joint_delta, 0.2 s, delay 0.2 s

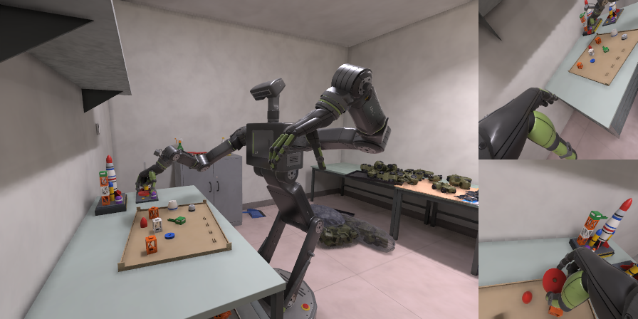R joints 49 33 -39 90 20 -84 85, 633 -248 153, 29 27 -92, 68 -73 0, 31, tips 15 15 124, 15 78 125, 6 45 63, -10 43 56, -22 41 51. L joints 104 80 -75 74 111 -90 -41, 442 501 364, 1 -1 -100, -76 65 -1, 96, tips 15 12 123, 21 -106 124, 4 -106 125, -13 -107 122, -28 -104 102. Torso joints 444. Base. Camera 873 838 459, -59 -79 -15, -80 60 0

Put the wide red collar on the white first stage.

R495583552539509421552485t501519497i502482497m500500500r500499500l501500500 L501499500498499498500500 T499 B500500500
